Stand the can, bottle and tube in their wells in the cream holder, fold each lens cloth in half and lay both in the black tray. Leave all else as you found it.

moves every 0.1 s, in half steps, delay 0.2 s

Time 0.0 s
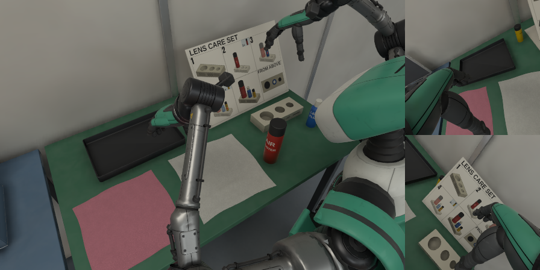C545 R562598438501600501424500564096t515488623i521606624m504606625r487607622l472604602e649594446 L481616363501600500576499435096t515512623i521394624m504394625r487393622l472396602e493611275

hold
B499502496
B498505484
B496511468
B494516452
B492521440
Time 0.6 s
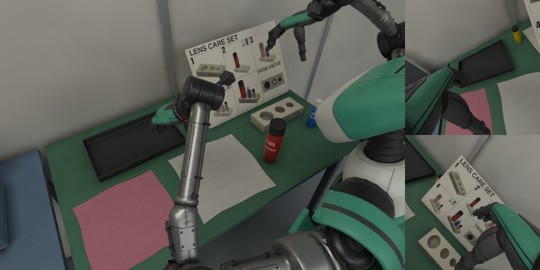C545 R567598439501600500428500569096t515488623i521606624m504606625r487607622l472604602e654594442 L483616369501600500572499431096t515512623i521394624m504394625r487393622l472396602e491611278

B492524431
B491527426
B491527424
B491526427
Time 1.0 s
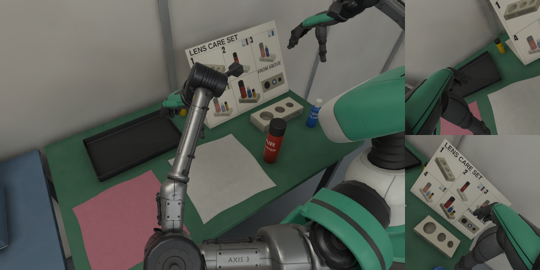C545 R584598437501600500440500580096t515488623i521606624m504606625r487607622l472604602e671594424 L489616382501600500560499420096t515512623i521394624m504394625r487393622l472396602e481611293

B492523435
B493519446
R500500500 L500500500 B495513460
B497508476
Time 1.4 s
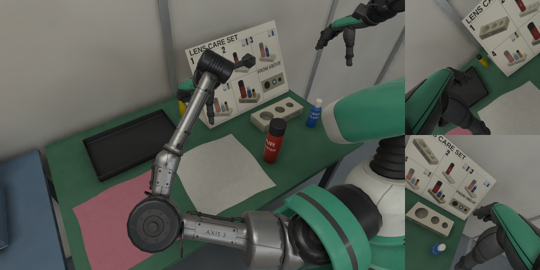C545 R601598431501600500456500590096t515488623i521606624m504606625r487607622l472604602e685594403 L498616395501600500544499410096t515512623i521394624m504394625r487393622l472396602e474611309

hold
hold
hold
R489504491500498500500t500505501i500495501m500495500r500495500l500497502 B500500500
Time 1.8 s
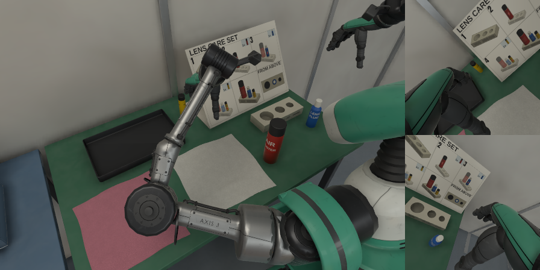C545 R605598430501600500460500591096t515488623i521606624m504606625r487607622l472604602e688594398 L500616398501600499540499409096t515512623i521394624m504394625r487393622l472396602e472611313

R474510480500494500500t500510501i500490501m500489500r500489500l500492504
R454520466500490500500t500511501i500488501m500488500r500488500l500491504
R440526457500488500500t500506500i500490500m500489500r500489500l501492504
R428532446500486500500t500505500i500496500m500495500r500495500l501495502
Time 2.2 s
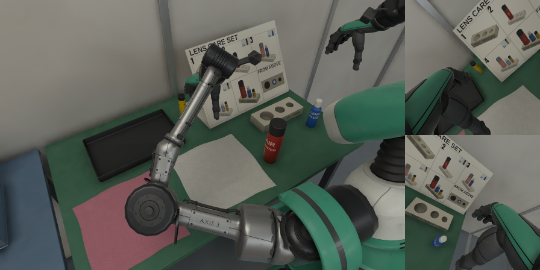C545 R599601425501600500455500590082t515498624i521594626m504595625r488595622l472596606e686593399 L501616398500600499540499409096t515512623i521394624m504394625r487393622l472396602e472611313

R420534440500484500500i500499500m500499500r500497500e461478513
R416538436499482501500t500513501i500495501m500498500e454476514
R414538437499482501500t500503500i500499500m500499500e448478517
R414536437500482503500t500509500i500495500m500497500e441480518
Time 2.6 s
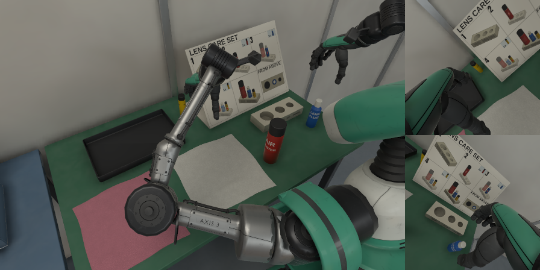C545 R585607415501600500447500585074t515503625i521591626m504592625r488591622l473592608e678589402 L500616398501600499540499409096t515512623i521394624m504394625r487393622l472396602e472611313

R417538437501482501500t500496499i500501499m500499500e438480515
R419536439499478501500e435484515
R421536442499476501500t500495500e434488513
R425534446499480501500e434490510
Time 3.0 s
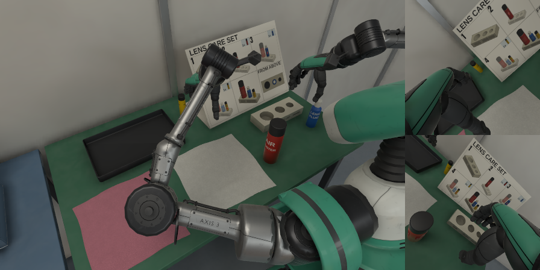C545 R568615403501600500436500577069t515506624i521589625m504590625r488591622l473592608e665585406 L500616398500600499540499409096t515512623i521394624m504394625r487393622l472396602e472611313

R435534451500486503500i500501500e435490505
R448530463500492503500
R466524474
R484516485500498500500
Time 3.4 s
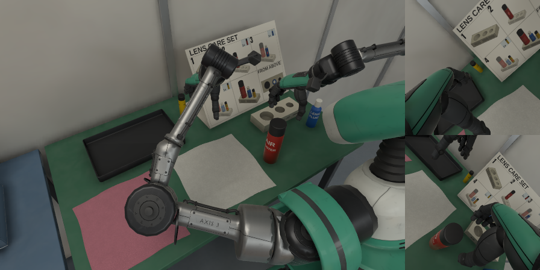C545 R555621393500600500428500569072t515504624i521590625m504590625r488591622l473592608e653583407 L500616398501600500540499409096t515512623i521394624m504394625r487393622l472396602e473611313

hold
R500500500
hold
hold
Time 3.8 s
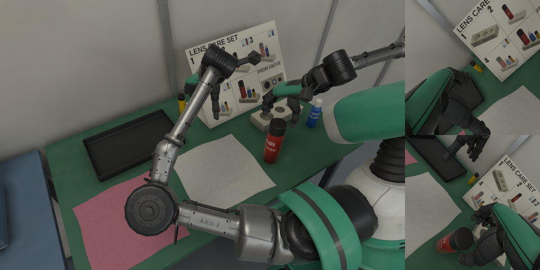C545 R553624391500600500427500569072t515504624i521590625m504590625r488591622l473592608e650583407 L500616398501600499540499409096t515512623i521394624m504394625r487393622l472396602e472611313

R497522500t500504500i500495500m500496500r500495500l500496501
R494546502t500508500m500498500
R496564504499500501500t500501500i500497500m500498500r500499500
R499566501t500503500i500497500m500498500r500499500e497518511
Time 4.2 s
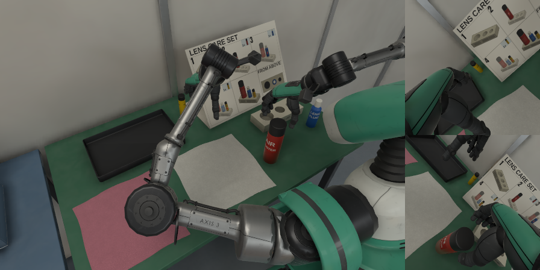C545 R552628391500600500427500569066t515507625i521587625m504588625r488588622l473589609e649584408 L500616398501600500540499409096t515512623i521394624m504394625r487393622l472396602e472611313

R500558500t500499500i500500501e498512507
R501544499i500500501e496508504
R501524499i500501500r500499500e498508504
R500508500
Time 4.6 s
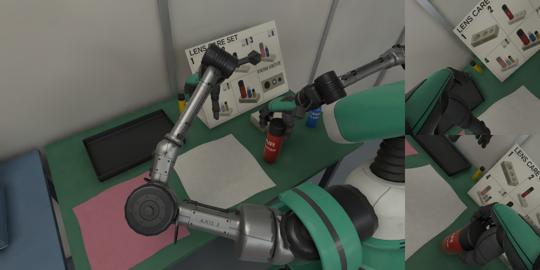C545 R552640391500600499427500569063t515508625i521586626m504586625r488587622l473588609e649587410 L500616398501600499540499409096t515512623i521394624m504394625r487393622l472396602e472611313

hold
hold
hold
Rt500504500i500495500m500495500r500495500l500494500
hold
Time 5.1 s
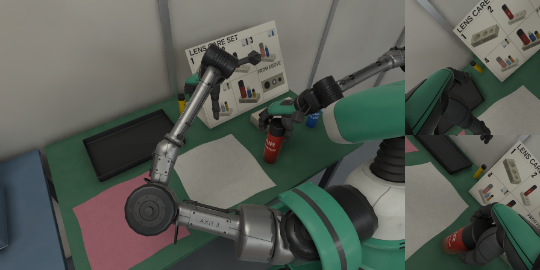C545 R552641392499600500427500569063t515508625i521586625m504586625r488587622l473588609e649588411 L500616398501600500540499409096t515512623i521394624m504394625r487393622l472396602e472611313

Rt500504500i500495500m500495500r500495500l500494500
Rt500504500i500495500m500495500r500495500l500494500
Rt500504500i500495500m500495500r500495500l500494500
Rt500504500i500495500m500495500r500495500l500494500
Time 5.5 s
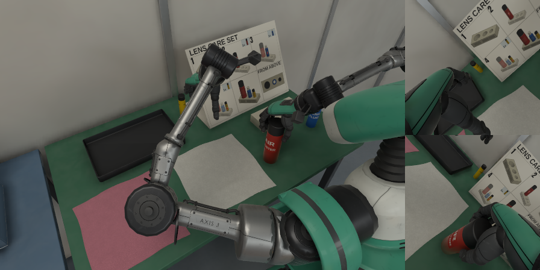C545 R552641392500600499427500569054t515511625i521580625m504580625r488581622l473581609e649588411 L500616398501600499540499409096t515512623i521394624m504394625r487393622l472396602e472611313

Rt500504500i500495500m500495500r500495500l500494500
Rt500504500i500495500m500495500r500495500l500494500
Rt500499500i500499500m500495500r500495500l500495500
Ri500501500m500495500r500495500l500495500
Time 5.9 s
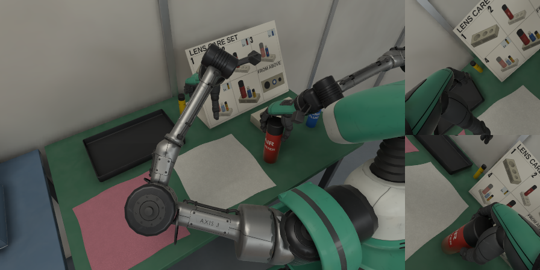C545 R552641392500600499427500569046t515514625i521575626m504574625r488574622l473573609e649588411 L500616398501600499540499409096t515512623i521394624m504394625r487393622l472396602e472611313

Rt500507499i500497499m500499499r500495500l500499500
Rt501519498i500492499m500498499
Rt502528495i500487498m500496498
Ri500487498m500493498
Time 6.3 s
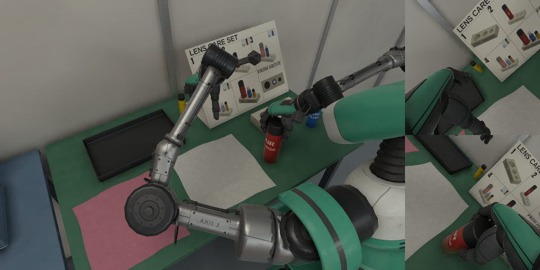C545 R552641392499600500427500569044t515515624i521575625m504573625r488568622l473570609e649588411 L500616398501600499540499409096t515512623i521394624m504394625r487393622l472396602e472611313

R500486503t502525495i499484497m500491498r500498500l500499500
R500464506i499483496m500490497l500498500
R502444523
R504436550t502525494
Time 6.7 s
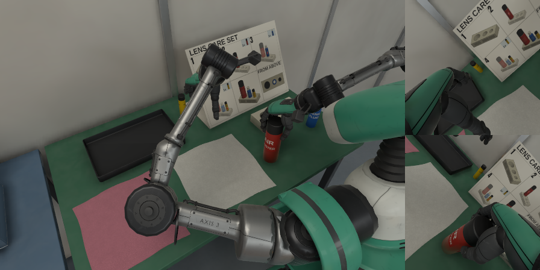C545 R552638392500600499427500569042t515517625i521575626m504573625r488567622l473569609e649587410 L500616398501600499540499409096t515512623i521394624m504394625r487393622l472396602e472611313

R507448580500508500500
R510468601500518500500e520506501
R511488611501524499500e515506502
R509494612503524500500e508508503
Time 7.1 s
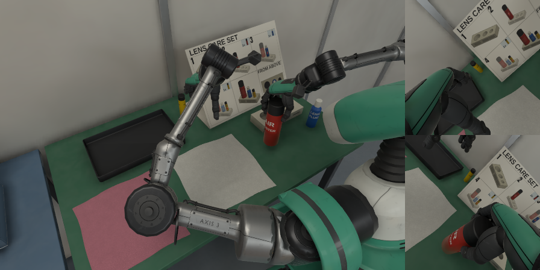C545 R553628406500600499431500573042t515516624i521574625m504573625r488566622l473568609e653588410 L500616398501600500540499409096t515512623i521394624m504394625r487393622l472396602e472611313

R508498608503522500500e502512506
R507502604501520499500e500516508
R506506588501514499500e498512507
R505512563500508500500
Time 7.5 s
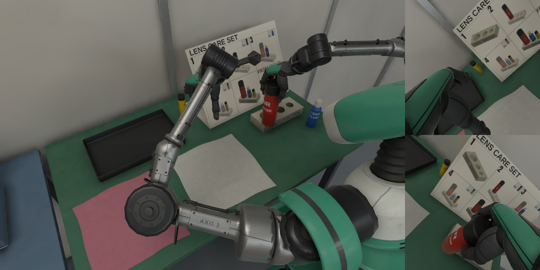C545 R555628428500600500443500582042t515516624i521574625m504573625r488566622l473568609e654590411 L500616398501600499540499409096t515512623i521394624m504394625r487393622l472396602e472611313

R504510534501504501500
R503506513
hold
R500498500
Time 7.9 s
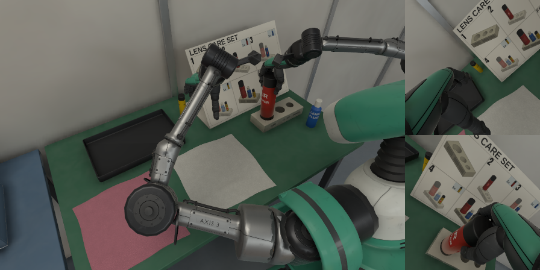C545 R555630437500600500447500585042t515516624i521574625m504573625r488566622l473568609e654592412 L500616398501600499540499409096t515512623i521394624m504394625r487393622l472396602e473610313

hold
hold
R502502496t501525495m501491498
R503506495
R503508495
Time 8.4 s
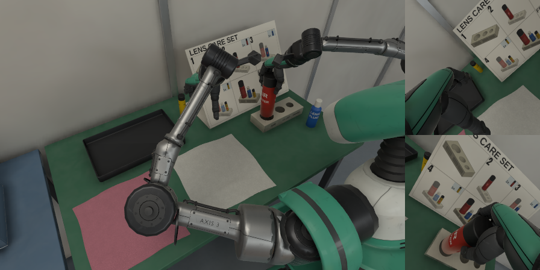C545 R555630437500600500447500584042t515516624i521574625m504573625r488566622l473568609e654592412 L500616398501600499540499409096t515512623i521394624m504394625r487393622l472396602e473610313

R500510497
R499510499
R500512500
R501510499
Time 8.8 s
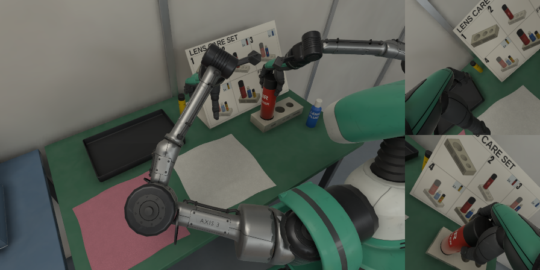C545 R556632437500600500447500585042t515516625i521574625m504573626r488566622l473568609e654593413 L500616398501600499540499409096t515512623i521394624m504394625r487393622l472396602e473610313

R501510499
R501510499
R500510500
R500510500
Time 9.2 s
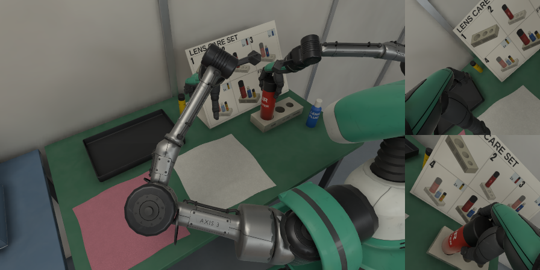C545 R556634437500600500446500584042t515516625i521574625m504573626r488566622l473568609e655594413 L500616398501600499540499409096t515512623i521394624m504394625r487393622l472396602e473610313

R500510500
R501512499
R501510499
R501508499
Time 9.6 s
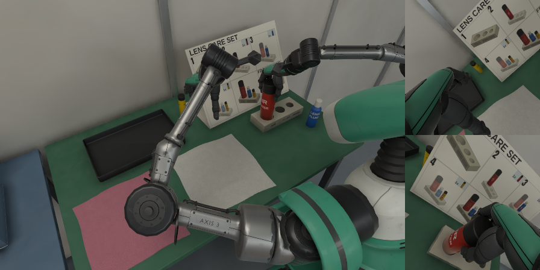C545 R556637437500600500446500584042t515516625i521574625m504573626r488566622l473568609e655595414 L500616398501600499540499409096t515512623i521394624m504394625r487393622l472396602e473610313

R500506500
R500506500
R500506500
R500498500
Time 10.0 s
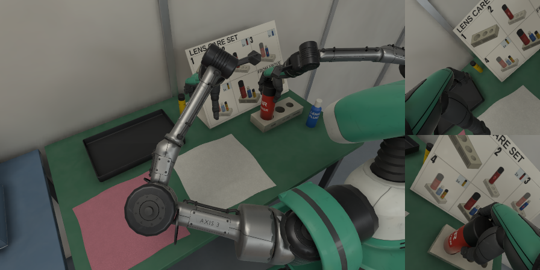C545 R556638437500600500447500584042t515516625i521574625m504573626r488566622l473568609e655596414 L500616398501600500540499409096t515512623i521394624m504394625r487393622l472396602e473610313

hold
hold
hold
hold
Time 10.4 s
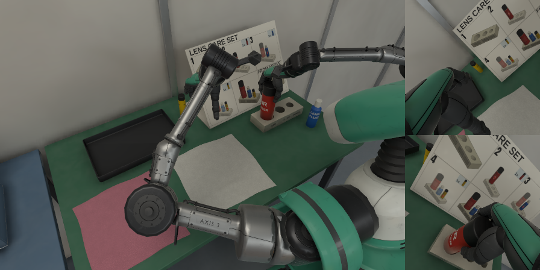C545 R556638437500600500446500584042t515516625i521574625m504572626r488566622l473568609e655596414 L500616398501600499540499409096t515512623i521394624m504394625r487393622l472396602e472610313

hold
R500500500t502523495i499486497m500492498
Rt501511499i500494499m500496499
Rt500499500i500501500m500501500
Rr500501500l500501500
Rt500499500i500502500m500502500r500502500l500502500
Rt500499500i500502500m500502500r500504500l500503500
Rt500497500i500504500m500504500r500505500l500505500
Rt500493500i500509500m500510500r500512500l500515500
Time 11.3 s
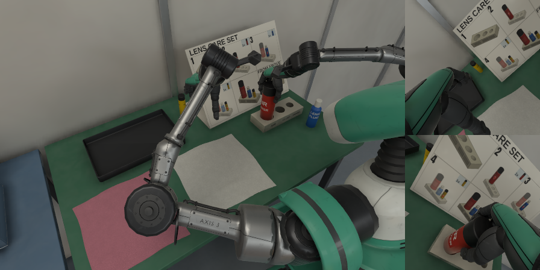C545 R556638437500600500446500584047t514513625i521576625m504574626r488567622l473569609e655596414 L500616398501600499540499409096t515512623i521394624m504394625r487393622l472396602e473610313

Rt501495500i500507500r500512500
Rt501498500r500512500l501509500
Rl500503500
R500486497t500501500r500504500l500503500
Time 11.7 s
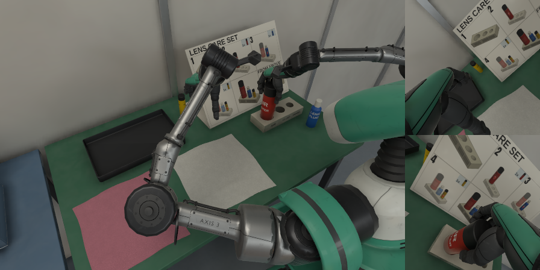C545 R556639437500600500446500584061t515508625i521584625m504583626r488580622l472583609e655596414 L500616398501600499540499409096t515512623i521394624m504394625r487393622l472396602e473610313

R500466497
R506440498
R517424498500498500500t500501500
R544438495500496500500
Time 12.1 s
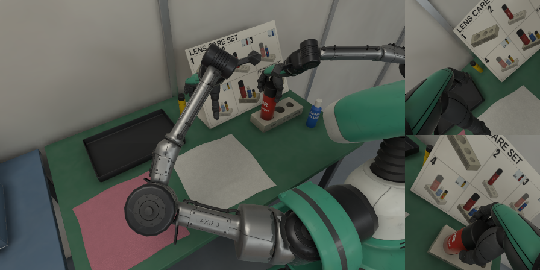C545 R556634437500600500447500584061t515509625i521584625m504584626r488585622l472587609e655594413 L500616398501600499540499409096t515512623i521394624m504394625r487393622l472396602e473610313

R578468492500494500500e573500483
R600496489500492500500e597518480
R605506489500492500500e603528475
R604514488499492499500e598538472
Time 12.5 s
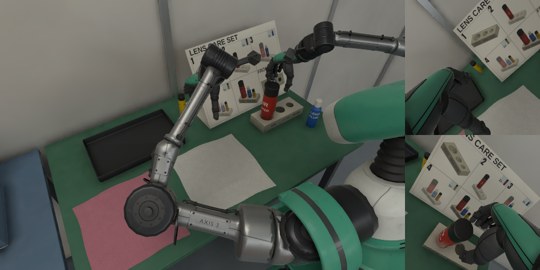C545 R566625436500600501444499583060t515509625i521584625m504584626r488585622l472587609e668594410 L500616398501600499540499409096t515512623i521394624m504394625r487393622l472396602e472610313

R604518488499490499500e596542463
R597526489499490499500e589546458
R586532491e578544458
R561538494499496499500
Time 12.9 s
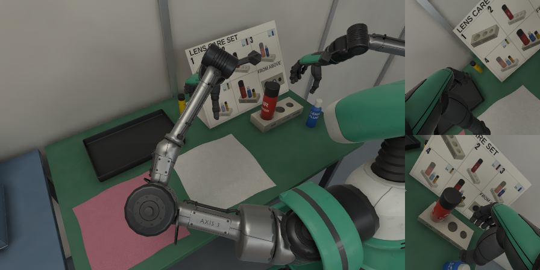C545 R587627433499600501439499579060t515509625i521584625m504584626r488585622l472587609e688602403 L500616398501600499540499409096t515512623i521394624m504394625r487393622l472396602e472610313

R534536496
R513530497
hold
hold
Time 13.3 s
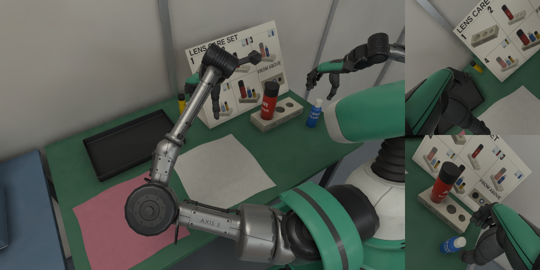C545 R598635432500600500437500577060t515509625i521584625m504584626r488585622l472587609e696608398 L501616398501600499540499409096t515512623i521394624m504394625r487393622l472396602e473610313

hold
hold
R500500500
R500508500t500503500i500496500m500496500r500496500l500496500
R500528500500498500500t500504500i500495500m500495500r500495500l500495500
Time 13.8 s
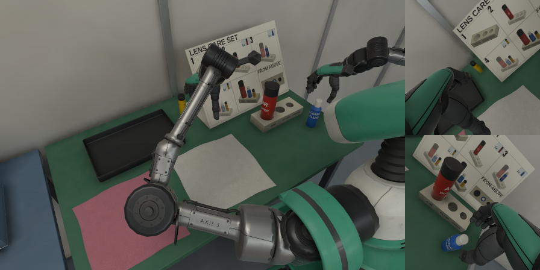C545 R598635432500600500437500578060t515509625i521584625m504584626r488585622l472587609e696608398 L500616398501600499540499409096t515512623i521394624m504394625r487393622l472396602e473610313

R499550499i500495500r500495500l500495500
R500566500t500501500i500499500m500499500
R500568500t500507499i500496500m500498499
R500558500t500502500i500499500m500499500
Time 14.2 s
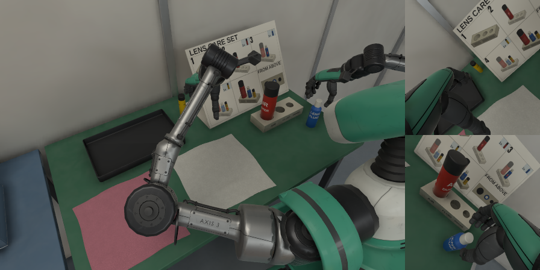C545 R598644432500600500436500577052t515513625i521579625m504580626r488580622l473582609e697611398 L500616398501600499540499409096t515512623i521394624m504394625r487393622l472396602e473610313

R501542499t500505500i500497500m500498500
R500522497t500499500i500501500m500500501
Rm500500499
Rm500501500
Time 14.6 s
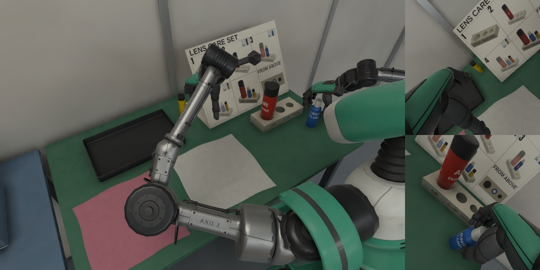C545 R598653432500600500436500577046t515516625i521577625m504578626r488580622l473581609e698614397 L500616398501600499540499409096t515512623i521394624m504394625r487393622l472396602e473610313

hold
Rt500501500i500499500m500499500r500499500l500499500
Rt500505500i500495500m500495500r500495500l500495500
Rl500495500
Rt500505500i500495500m500495500r500495500l500495500
Rt500504500i500495500m500495500r500495500l500495500
